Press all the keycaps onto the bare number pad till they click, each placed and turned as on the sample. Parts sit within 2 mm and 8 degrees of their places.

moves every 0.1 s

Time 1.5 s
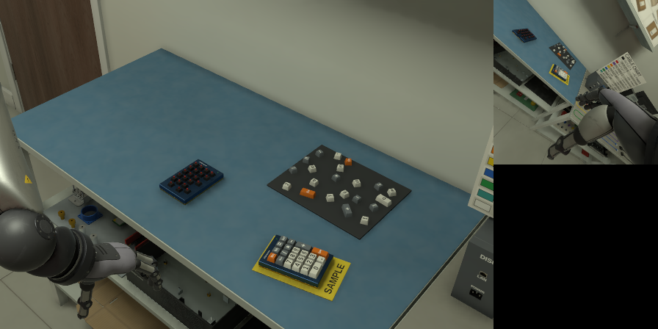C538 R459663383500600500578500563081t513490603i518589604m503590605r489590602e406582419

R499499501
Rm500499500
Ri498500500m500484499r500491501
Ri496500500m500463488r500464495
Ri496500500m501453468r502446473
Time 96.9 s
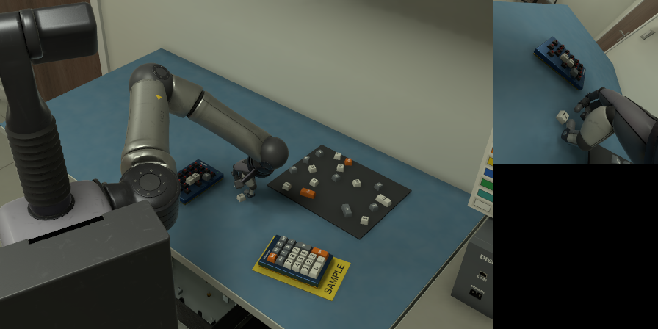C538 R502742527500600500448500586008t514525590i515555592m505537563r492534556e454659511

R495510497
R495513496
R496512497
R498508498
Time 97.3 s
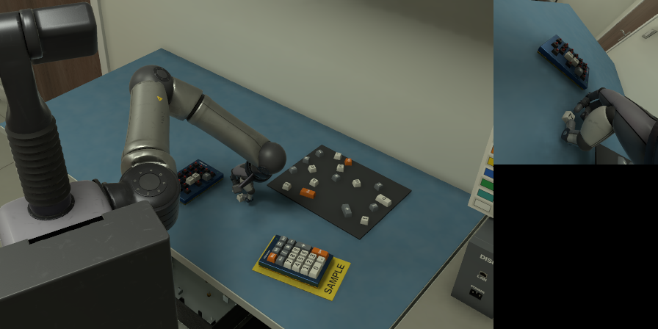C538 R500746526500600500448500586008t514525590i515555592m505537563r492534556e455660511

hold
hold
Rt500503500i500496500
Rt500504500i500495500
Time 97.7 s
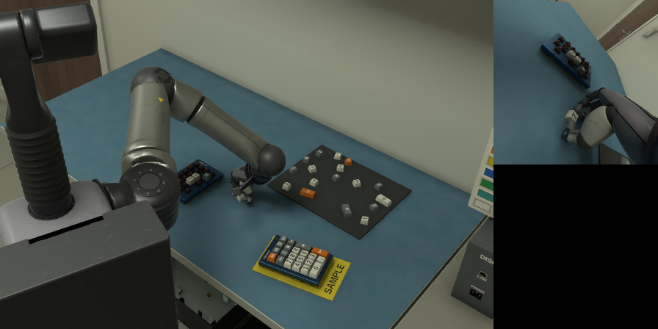C538 R500747526500600500448500586008t514525590i515554592m505537563r492534556e455661511

hold
Rt500499500i500499500
Rt500500499i500498499m500500499r500500499
Rm500500497r500500497
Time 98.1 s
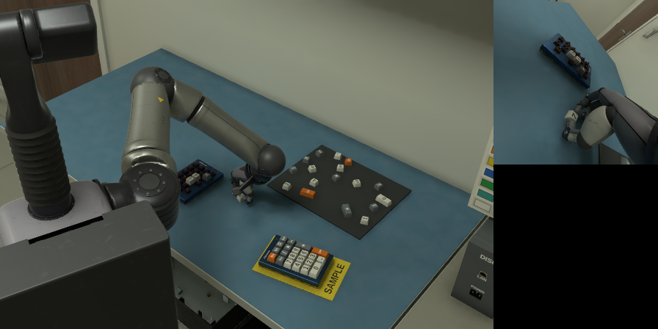C538 R500747526500600500448500586005t514526590i515552592m505537562r492534555e455661511

Rt500502499i500497499
R499496499m500500497
R499492500m500500498r500500498
R498485500500502500500m500500498
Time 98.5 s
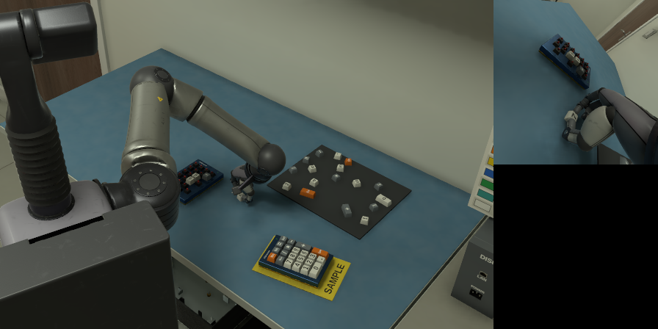C538 R500746526500600500448500586005t514526590i515551592m505537559r492534552e455660511

R498481500500504500500t501503499r500501498
R496477501500509500500
R494477502500513500500
R491478504500519500500e477482491
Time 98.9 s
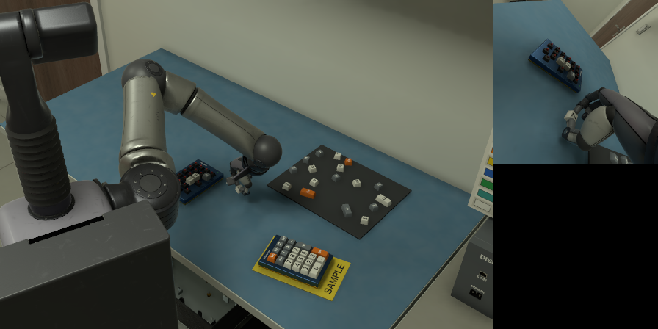C538 R499740527500600500457500590005t515526590i515551592m505537558r492535551e451656510

R489480505500523500500e473482489
R488485505500525500500e471485489
R488491505500526500500e471488489
R488496505500526500500
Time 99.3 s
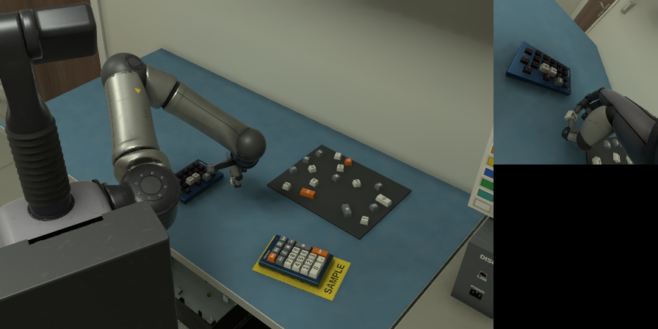C538 R496735528500600499482501598005t515526590i515551592m505537558r492535551e443651506

R488499505500527500500
R488499505501527500500
R487499505501527500500
R488499505500527499500
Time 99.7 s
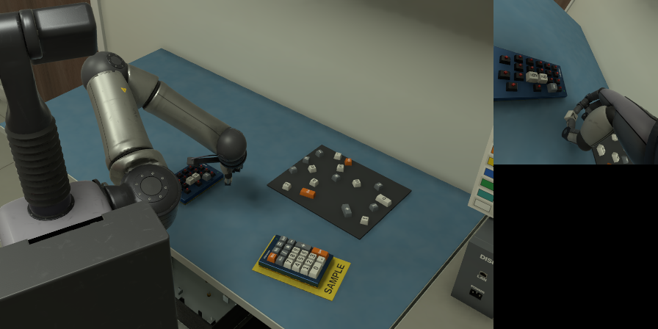C538 R492735530500600500511500599005t515526590i515551592m505537558r492535551e434648502

R488499505500527499500
R488499506500526499500
R487499506500526500500e478493483
R487498506500526500500
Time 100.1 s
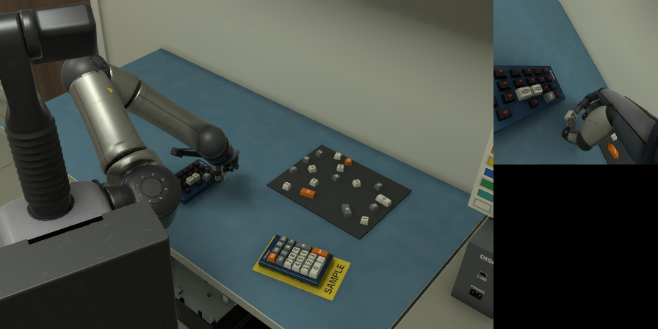C538 R488735532500600500539500592005t515526590i515551592m505537558r492535551e427645497

R487499505500527500500
R488498505500527499500
R488499505500527499500
R488498506500527499500
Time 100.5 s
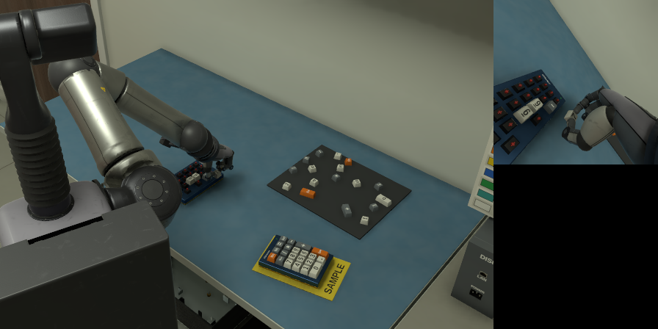C538 R485735534500600500564500577005t515527590i515551592m505537558r492535551e423641492

R487499506500527500500
R487499506501526500500
R488499505500526500500
R488499505500526500500
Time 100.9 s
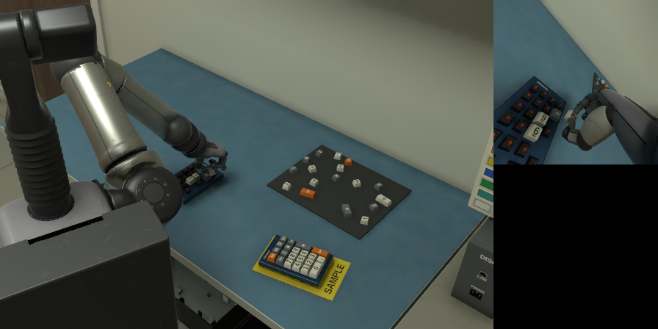C538 R481735536500600500583500556005t515527590i515551592m505537558r492535551e426635490

R488499505500527500500
R487499505500527500500
R487499505500527500500t500502500i501497499
R487499505500527500500e511499506
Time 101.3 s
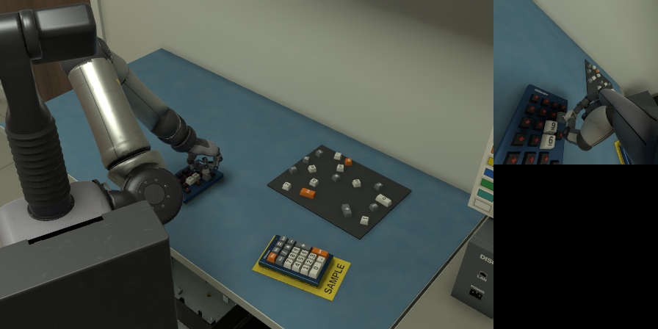C538 R477735538500600500595500530005t515527590i515551592m505537558r492535551e430633490

R487499505500526500500
R488499505500526500500
R488499505500526500500
R488499505500527500500
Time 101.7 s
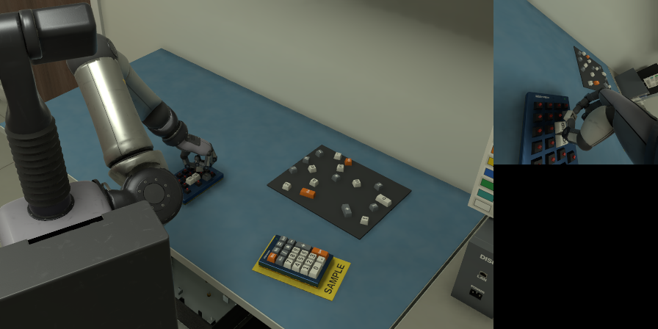C538 R474735540500600500600500502005t515526591i516550592m505537558r492535551e432634492

R488499505500527500500
R487499505500527500500
R487499505500527500500
R487500505500526500500
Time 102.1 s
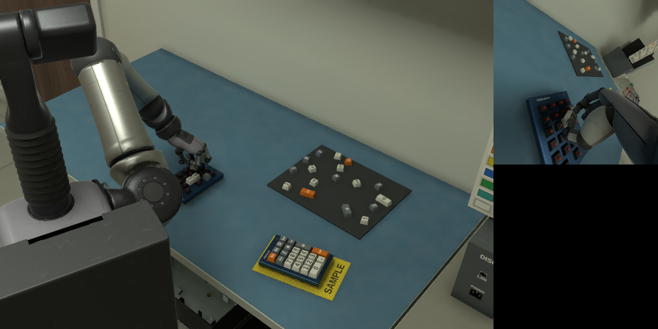C538 R470735541500600500596500473004t515527591i516550592m505537558r492535551e433637495

R488499506500526500500e508513512
R488500505500526500500
R488500505500526500500
R490502504500523500500
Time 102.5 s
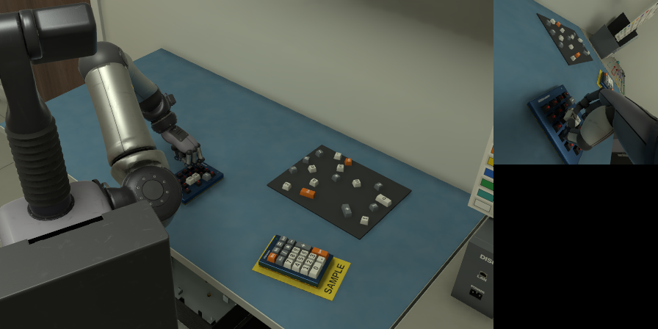C538 R466735543500600500585500447004t515527591i516550592m505537558r492535551e435641499

R491504504500519500500
R494505502500514500500
R496505501500509500500
hold
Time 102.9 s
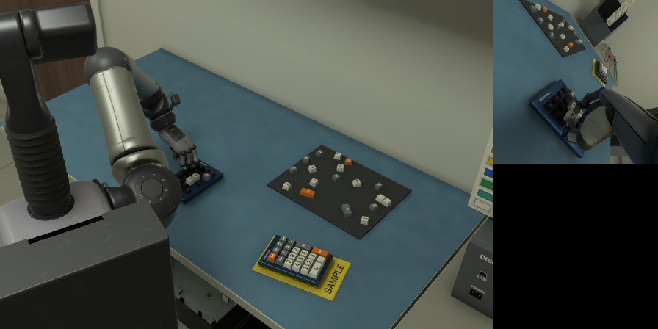C538 R465737544500600500576500435004t515526591i516550592m505537558r492535551e436645502

R498502499
hold
R499500499
hold
hold
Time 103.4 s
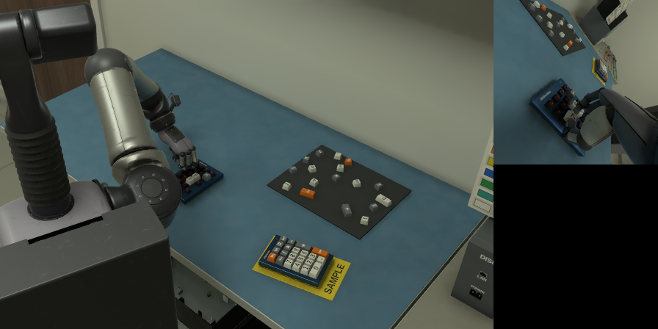C538 R464738544500600500575500434005t515526591i516550592m505537558r492535551e436646502

R499501499500502500500t500502499i500498499
R498503499500503500500
R498506499i500499499r500500501
R499508499m500500501
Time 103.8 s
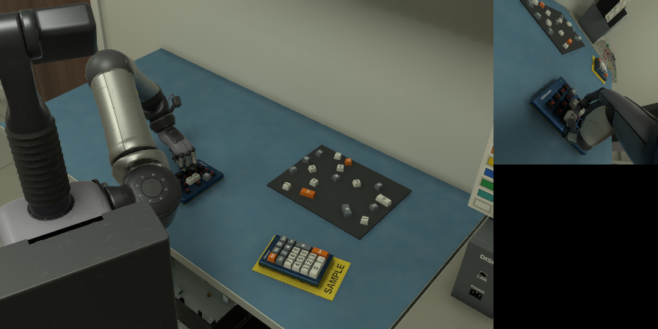C538 R464739544500600500574500432005t515526591i515551592m505537558r492535551e437647503

R499508499t500501499
R499507499
Ri500499500
Rt500499500i500501500m500500499
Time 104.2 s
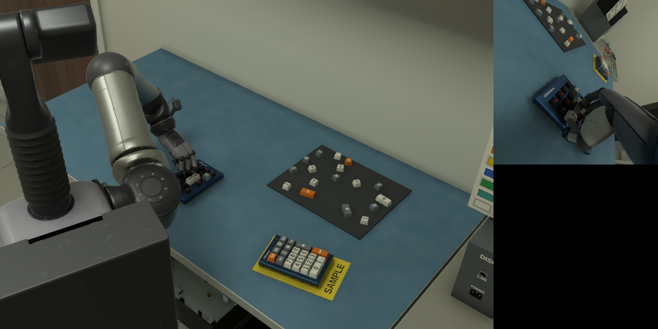C538 R464741545500600500573500432005t515526590i515551592m505537558r492535552e437649503

Rt500498500i500502500
Rt500497500i500503500
hold
Rt500500501
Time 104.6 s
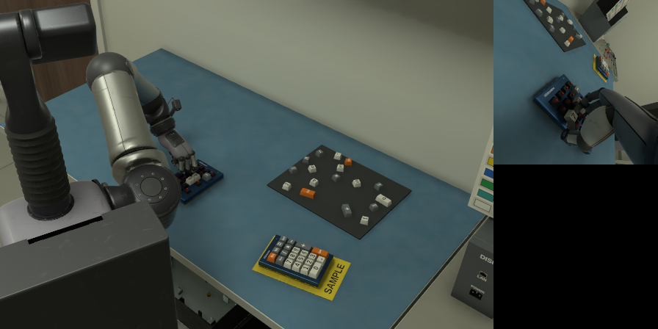C538 R464741545500600500573500432008t515524590i515553591m505537558r492535552e436649503

R499495497
R498491496t500501500i499502501
R498491496
R498493497m500500501r500500501
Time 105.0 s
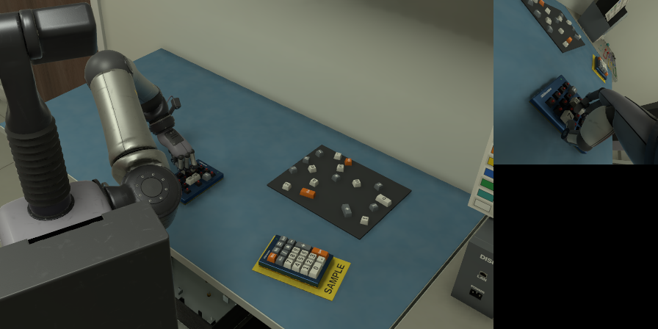C538 R463739544500600500573500432008t515525591i515554592m505537558r492535552e436648503

Rm500500503r500499502
Rm500500504r500499503
hold
Rm500500502
R500499499500501499500r500500501
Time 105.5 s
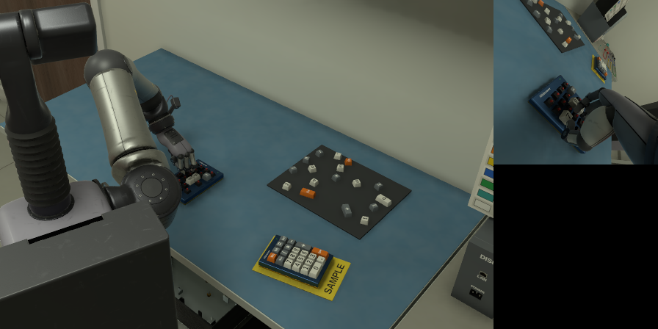C538 R463739544500600500573500432008t515525590i514555592m505536561r492534555e436647502

R505498496495501495500
R511499494491501490500
R511502494491500490500
R507506496494500493500
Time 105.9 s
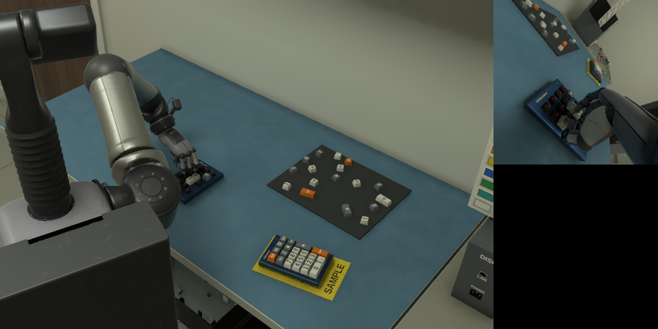C538 R466739542507599493572490432008t515525590i514555592m505536562r492534555e435651503

R502510498
R500513499
R500513499
hold
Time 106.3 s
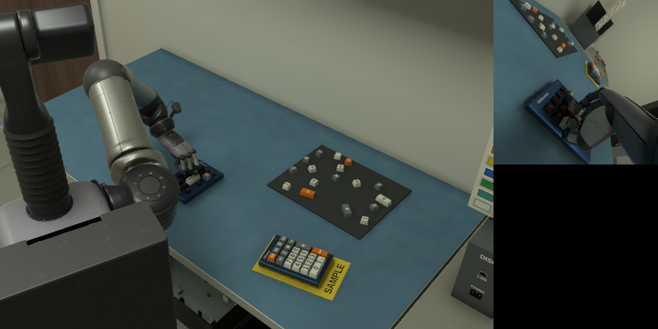C538 R466741543510599492572487432007t514526587i514555592m505536562r492534555e435654504

Rt500498504
Rt500497505
R502509497t500496506
Rt501495506
R502508497t501495507
R502499497t501494507
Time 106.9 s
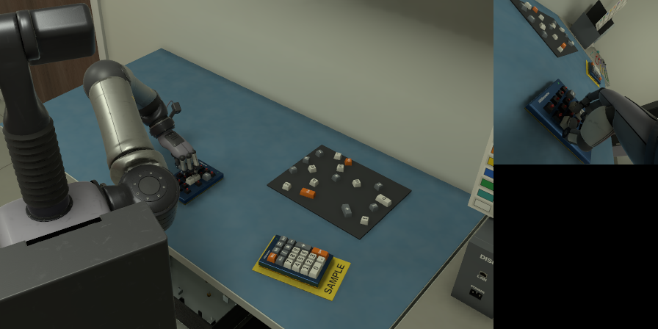C538 R466741543510599492572487432006t514527588i514555592m505536562r492534555e435654504

R505490498t501494507
R514486499500498499500t500494507
R526485501502496499500
R543488502504492498500t500499500e514484499
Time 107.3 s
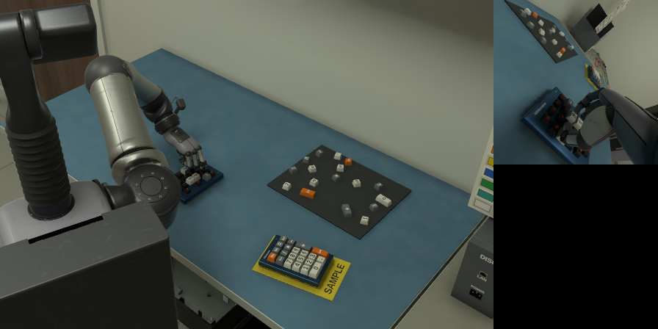C538 R471737543511599493574487434012t514521595i514555592m505536562r492534555e435651504

R558492502506490498500t500503497
R568496503507488497500t500504496
R573498504508487498500
R574498504508487498500
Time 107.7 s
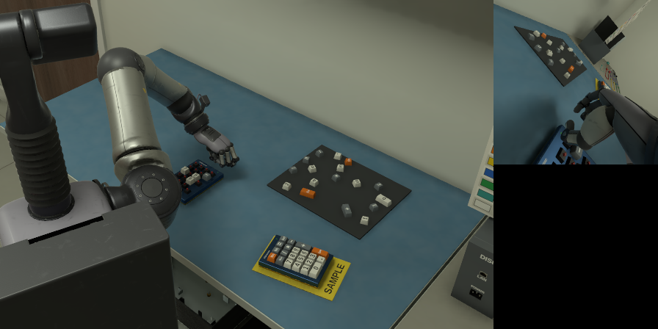C538 R492736545513599501581490443009t514524591i514555592m505536562r492534555e442647504

R575498504509487498500
R576499504509487498500
R576499504509487498500e538500505
R576499504509487498500e542501504
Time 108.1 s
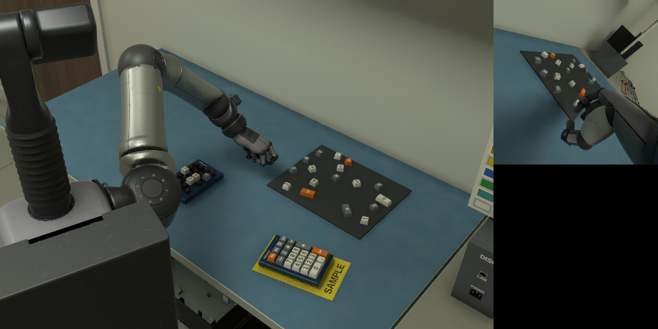C538 R515736547514598512588494453009t514524591i514555592m505536562r492534555e451646506

R576499504509487499500
R576499505509486499500
R576499505509486499500
R576502505509487500500
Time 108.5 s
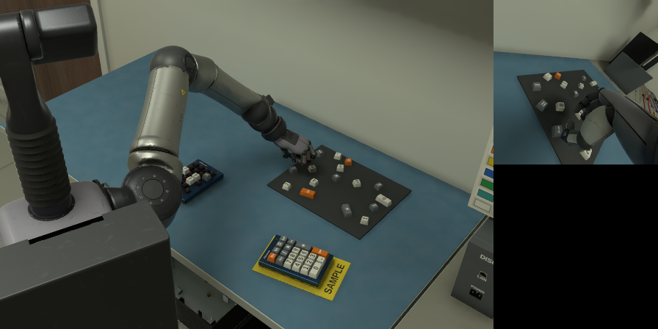C538 R539736550511597523594497466009t514524591i514555592m505536562r492534555e466647507

R575505504509487500500
R567508503508489500500
R555510503507490500500
R539510502505493500500
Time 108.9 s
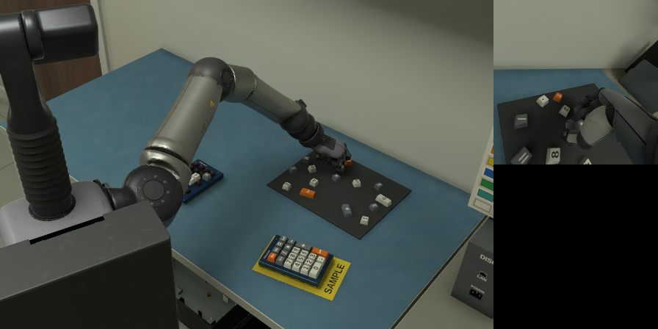C538 R559739552507595531597500478009t514524591i514555592m505536562r492534555e484652505

R524509501504496500500
R513506501
R506504500
hold
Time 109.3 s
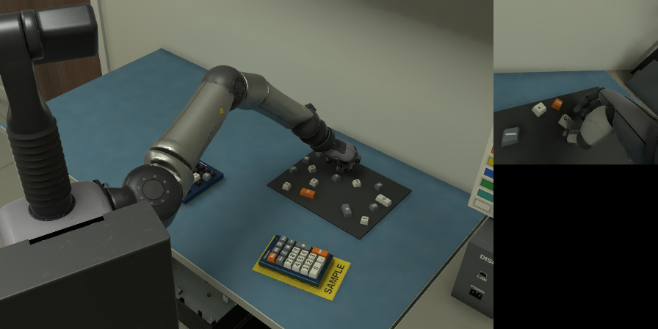C538 R564741552506594533598501480009t514524591i514555592m505536562r492534555e490655503

hold
hold
hold
R499504502
R500509505500500499500
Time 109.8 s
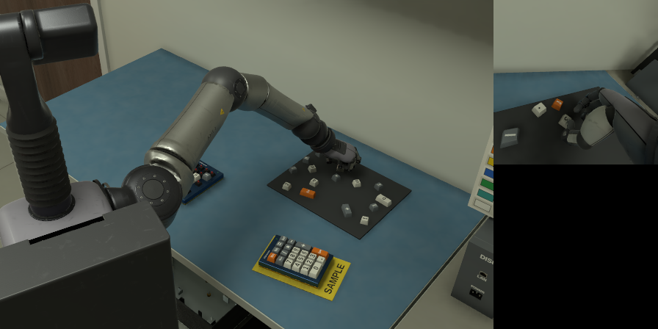C538 R564742553506594534598500480009t514524591i514555592m505536562r492534555e491656503

R500513505
R500512503
R499508501
hold
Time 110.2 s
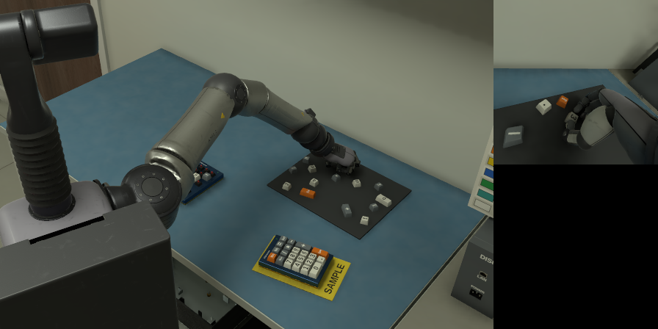C538 R564746554507594534598500480009t514524591i514555592m505536562r492534555e491660504

hold
Rt500502500i501495500
Rt500503500i501494500
hold
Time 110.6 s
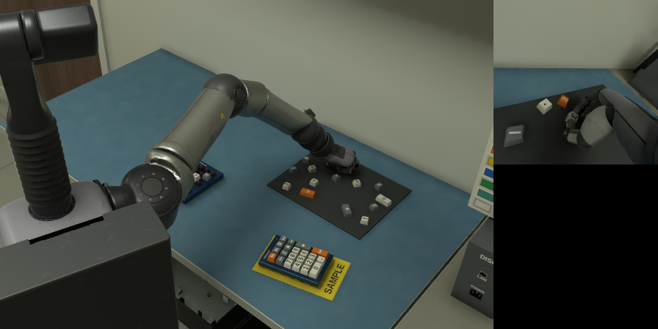C538 R564746554507594534598500480005t514526591i515551593m505536562r492534555e491661504

Rt500500499i500498499
Rt500501498i500497498m500500499r500500499
Rm500500498r500500498
Rt500503499m500500497
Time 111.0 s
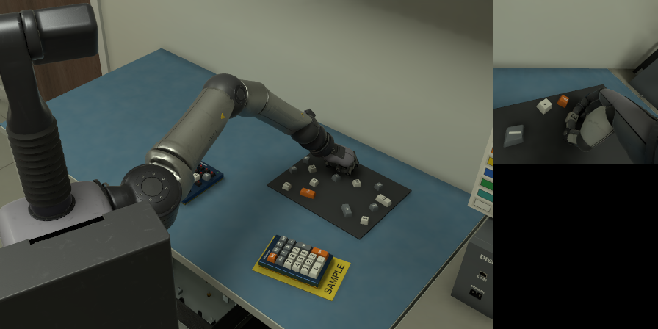C538 R564746554507594534598500480006t514525590i515550592m505536561r492534554e491661504

R499496499r500500498
R499491499m500500498r500500498
R497485499500498500500i501497499
R495480498500496500500
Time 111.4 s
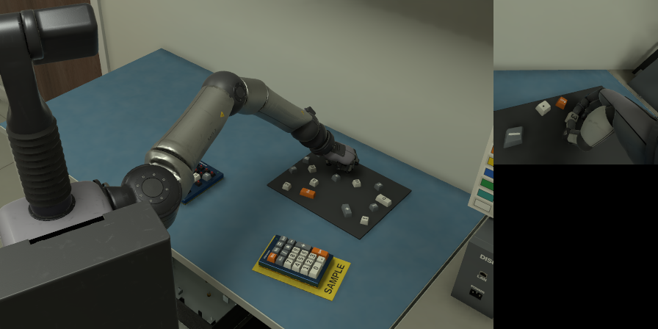C538 R564743554507594534598500481006t514525591i515550592m505536558r492534552e490659504

R488477497500491500500
R483477495500487500500m500500499r500501499
R475480494500482500500
R471484493500478500500
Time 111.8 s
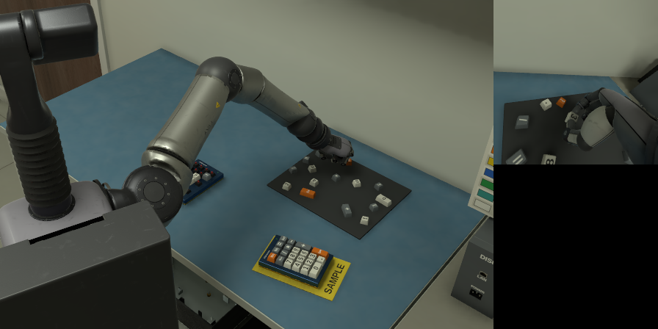C538 R558737553502594534600500495006t514525591i516550592m505536557r492535551e488650503

R467489492500476500500
R466494492500474500500
R466497492500474500500e493482494
R466499492500474501500e495485494
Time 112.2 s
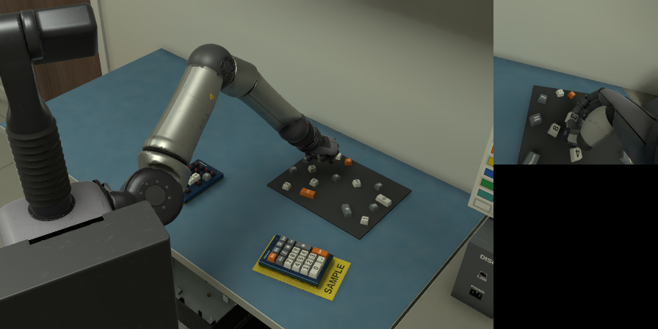C538 R548735550493594533598499522006t514525591i516550592m506536557r492535551e485642500

R466499492500474501500e495487495
R465500492500474501500e497488494
R465499492500474500500
R466499492500474500500
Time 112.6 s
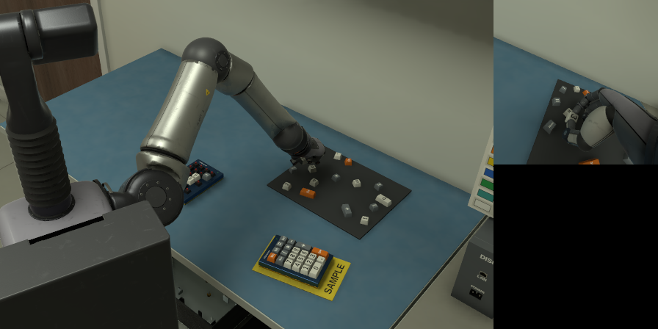C538 R537735548484594530588500548006t514525591i516550592m505536557r492535551e483639499

R466499492500474500500
R465499493500474500500
R465499493500474500500
R465499493500474501500
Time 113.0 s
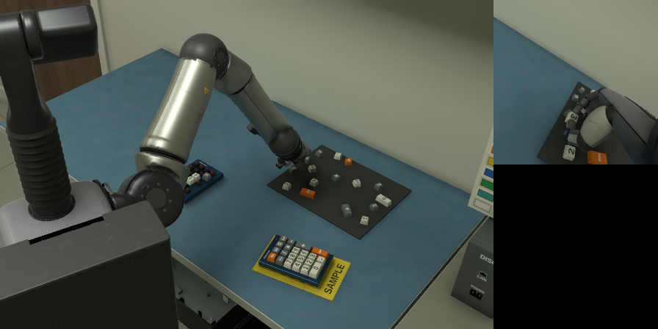C538 R527735545477594524571499571006t514525591i516550592m505536557r492535551e482636497

R466500493500474501500
R466500493500474501500
R466500493500474500500
R465499493500474500500
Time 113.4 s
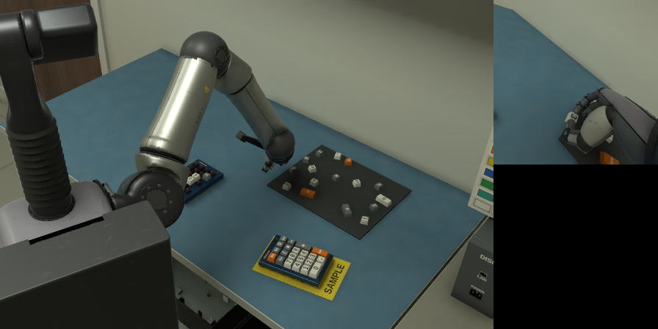C538 R516735543470594517549500587006t514525591i516550592m505536557r492535551e483634496

R465499493500474500500
R465499493500473501500t501503499
R465499493500473501500
R465499493500474500500
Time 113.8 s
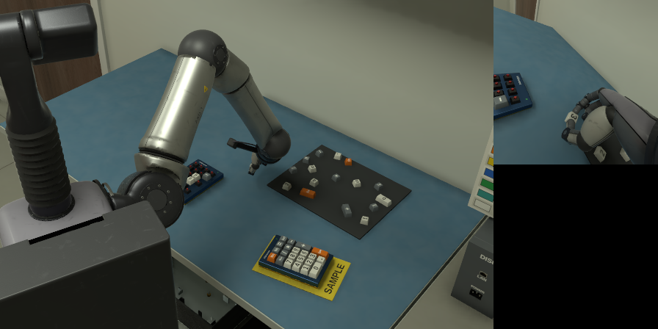C538 R505735541467594508522500598006t515525591i516550592m505536557r492535551e482633495

R465499493500474500500
R465499493500474500500
R465499493500474500500
R465499493500474500500
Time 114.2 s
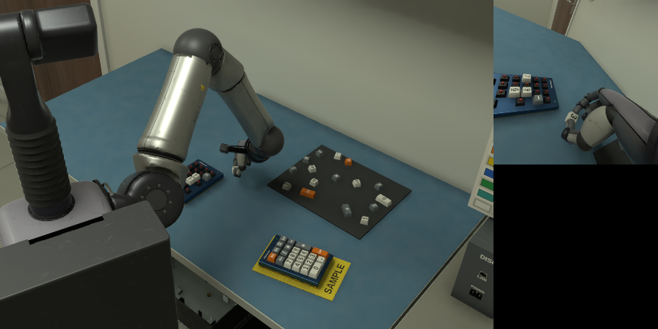C538 R495735538466594498494500600006t515525591i516550592m505536557r492535551e480633496

R464499493500474500500
R464500493500474500500
R464500493500474501500
R465499493499474500500
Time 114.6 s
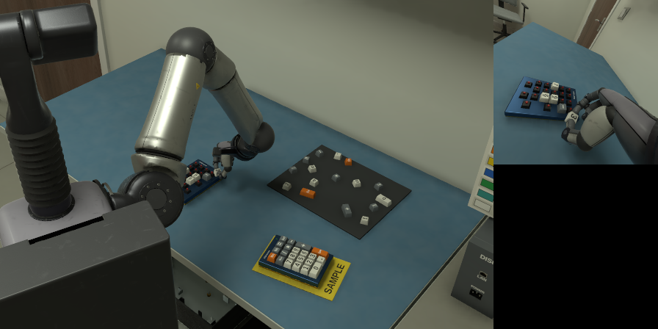C538 R484735536468594489467500594006t515525591i516550592m505536557r492535551e476633497

R465499493499474500500
R465499493500474500500
R464499493500474500500
R465500493500474501500
